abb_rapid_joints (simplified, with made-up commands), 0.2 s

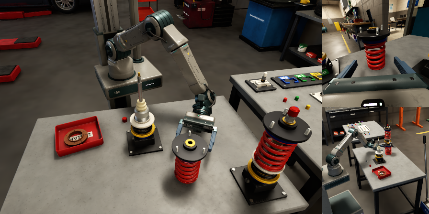R joints -16 54 8 89 -106 71 -39, 744 57 72, 69 -69 -21, -70 -71 1, 109. Torso joints 371. Base. Camera 1134 -257 618, -71 34 -62, 43 90 0
MoveAbsJ [-16.4,54.2,7.8,89.1,-105.6,71.0,-38.7], v10, fine, tool0;
g_MoveTo 109.5;
Set_torso [371.5];
Set_base [0.0,0.0,0.0];

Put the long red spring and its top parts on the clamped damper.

MoveAbsJ [-14.4,56.7,6.5,85.2,-107.2,68.1,-39.6], v200, fine, tool0;
